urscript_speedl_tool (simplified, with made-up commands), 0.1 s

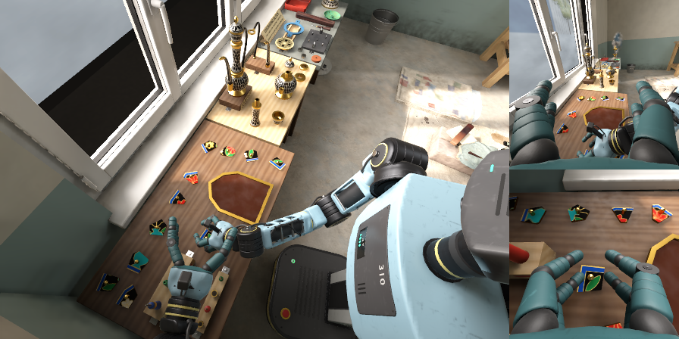R -121 807 214, -67 69 29, 40 0 92, 29, tips 19 -22 131, 19 23 131, -19 23 131, -19 -23 131. L -83 530 143, 13 7 99, 99 8 -14, 112, tips 19 66 131, 19 -66 131, -19 -66 131, -19 66 131. Base. Camera 869, 5 87 49, 100 -6 0

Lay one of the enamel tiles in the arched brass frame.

right: speedl(in_tool([0.000, -0.013, 0.012, 0.00, 0.00, 0.00]), a=5)
right: rq_move(209)
right: set_thumb([0.000, 0.026, 0.000])
right: set_index([0.000, -0.025, 0.000])
right: set_middle([0.000, -0.025, 0.000])
right: set_ring([0.000, 0.024, 0.000])
left: speedl(in_tool([0.000, 0.000, 0.000, 0.00, 0.00, 0.00]), a=5)
left: rq_move(0)
left: set_thumb([0.000, 0.000, 0.000])
left: set_index([0.000, 0.000, 0.000])
left: set_middle([0.000, 0.000, 0.000])
left: set_ring([0.000, 0.000, 0.000])
set_base([0.000, 0.000, 0.00])
